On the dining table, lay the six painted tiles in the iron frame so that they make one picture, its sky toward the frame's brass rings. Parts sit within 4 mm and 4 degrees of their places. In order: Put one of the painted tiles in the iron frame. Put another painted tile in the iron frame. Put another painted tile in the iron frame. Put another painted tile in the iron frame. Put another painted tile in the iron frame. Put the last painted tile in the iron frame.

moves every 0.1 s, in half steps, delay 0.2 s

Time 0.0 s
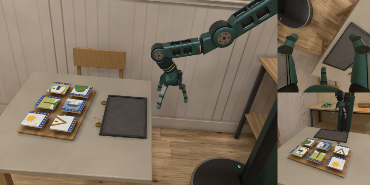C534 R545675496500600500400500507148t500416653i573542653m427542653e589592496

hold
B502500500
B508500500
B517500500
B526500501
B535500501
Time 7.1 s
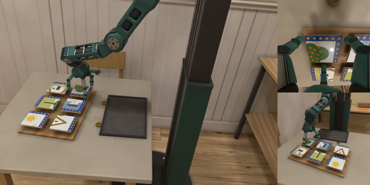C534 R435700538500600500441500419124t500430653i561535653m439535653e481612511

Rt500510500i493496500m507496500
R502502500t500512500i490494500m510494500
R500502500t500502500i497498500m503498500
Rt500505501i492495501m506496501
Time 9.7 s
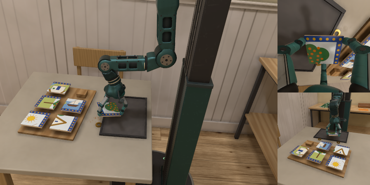C534 R479699491483599498405484526108t500437652i556532653m449529653e535623503

R512512466496522489500i481487500
R502508486497510495500i481487500
R501506496i481487500
R498504500i481487500
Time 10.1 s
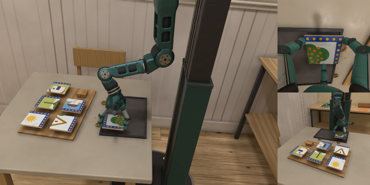C534 R484703479494600497414496551108t500437652i556532653m449529653e533623504

R498504500i481486500
Ri481486500
Ri481486500
Ri481486500
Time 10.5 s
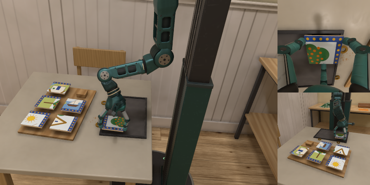C534 R483704479494600497414497552108t500437652i556532653m449529653e532623504

Ri481486500
Ri481486500
R501504504i481486500
R503510507500498500500i481486500
R503516507i481486500
R500516502t500512500i486489500m510494499
R498510500502500500500t500504500i495496500m504498500
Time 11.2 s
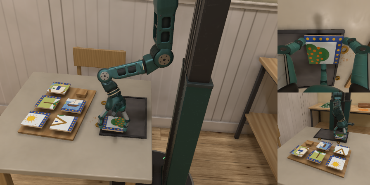C534 R484706480495600496414497551108t500437652i556532653m449529653e532623504

Rt500499500i501500500m499500500
Rt500499500i501501500m499501500
R502498500t500498500i501501500m498501500
Rt500498500i502501500m498501500
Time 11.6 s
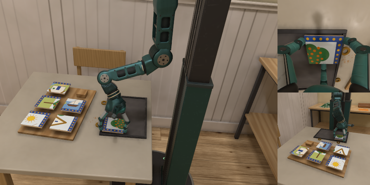C534 R484707480494600497414497551111t500435652i557533652m448530653e531624504

Rt500493500i506503500m492505500
Rt500495500i504502500
Ri502501500
Rm497502499
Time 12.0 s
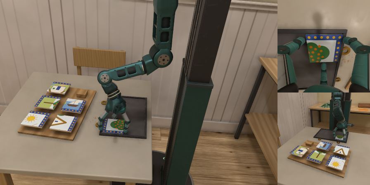C534 R484707480494600497414497551119t500431652i560535653m444533653e531624504

hold
hold
R500500500500498500500
R495500495500492500500
R490500490500486500500
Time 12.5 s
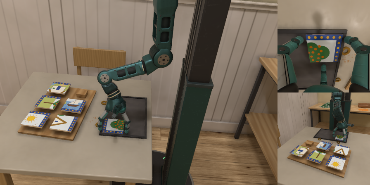C534 R484707480494600497414497550125t500429652i561535653m439535652e531624504

R484500487500480498500
R482500487500478498500
R484500487500478500500
R488500490500482500500
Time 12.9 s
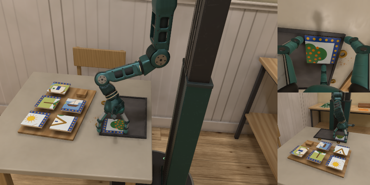C534 R481707478496600497408497539125t500429652i561535653m439535652e526624503

R493500495500490500500
hold
hold
R498486500t500502501m502499501
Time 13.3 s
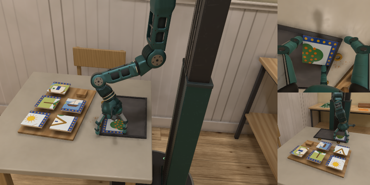C534 R480707477496600497405497531127t500428652i561535653m437536652e523624502

R496474499m503498501
R488474498500508500500m502499501
R472476497500522498500
R442468496499544496500m499500500
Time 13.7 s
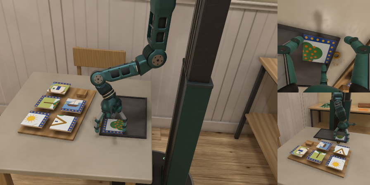C534 R478703476496600496406497533124t500430653i561535653m439535653e524624502

R414458495499564496500t500499500
R390460493499580496500
R376472490501590496500
R370484489501598496500
